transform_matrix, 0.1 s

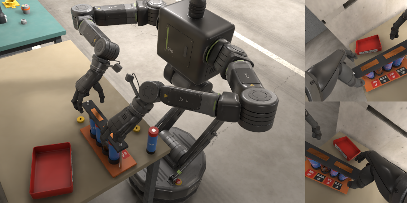R 487 -28 182, 1 17 -98, 100 -3 0, 76, tips 15 1 124, 24 92 126, 7 92 125, -10 40 66, -22 39 59. L 491 155 188, 0 -17 -99, -100 3 0, 75, tips 14 -1 124, 24 -92 125, 6 -92 125, -10 -40 66, -21 -39 60. Base. Camera 805 651 925, -49 -52 -69, -78 62 9
right matrix: 0.029 1.000 0.007 0.487 0.985 -0.030 0.173 -0.028 0.173 0.002 -0.985 0.182; gripper: 0.076; thumb: 0.015 0.001 0.124; index: 0.024 0.092 0.126; middle: 0.007 0.092 0.125; ring: -0.010 0.040 0.066; little: -0.022 0.039 0.059
left matrix: -0.031 -1.000 -0.004 0.491 -0.986 0.031 -0.166 0.155 0.166 -0.001 -0.986 0.188; gripper: 0.075; thumb: 0.014 -0.001 0.124; index: 0.024 -0.092 0.125; middle: 0.006 -0.092 0.125; ring: -0.010 -0.040 0.066; little: -0.021 -0.039 0.060
base: 0.000 0.000 0.000

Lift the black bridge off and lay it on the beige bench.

right matrix: 0.029 1.000 0.007 0.488 0.984 -0.030 0.173 -0.028 0.173 0.002 -0.985 0.183; little: -0.021 0.039 0.059
left matrix: -0.028 -1.000 -0.006 0.493 -0.985 0.029 -0.168 0.155 0.168 0.001 -0.986 0.182; thumb: 0.014 -0.002 0.124
